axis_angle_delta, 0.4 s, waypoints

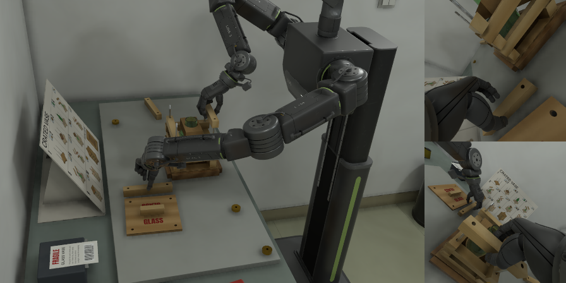R 404 -40 1043, 5 -1 -100, 100 0 5, 17, tips 13 24 104, 20 54 105, 6 54 105, -8 36 47, -18 35 42. L 629 100 899, 19 -1 -98, 1 100 0, 36, tips 13 -15 104, 20 -63 105, 5 -63 105, -8 -34 55, -18 -33 50. Base. Camera 770 1274 1788, -24 -82 -53, -97 25 5

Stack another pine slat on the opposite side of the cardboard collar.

right position: 0.0 0.0 -5.0; rotation: 0.63 -0.77 0.06 0.3; gripper: 0.2; thumb: 0.1 1.5 -0.5; index: -0.1 -0.7 -0.2; middle: -0.1 -0.7 -0.3; ring: 0.0 0.0 0.0; little: 0.0 0.0 0.0
left position: 0.1 -0.1 -2.2; rotation: 0.49 -0.77 -0.40 0.1; gripper: 3.6; thumb: 0.0 0.0 0.0; index: 0.0 0.0 0.0; middle: 0.0 0.0 0.0; ring: 0.0 0.0 0.0; little: 0.0 -0.1 0.0
base: 0.0 0.0 0.0
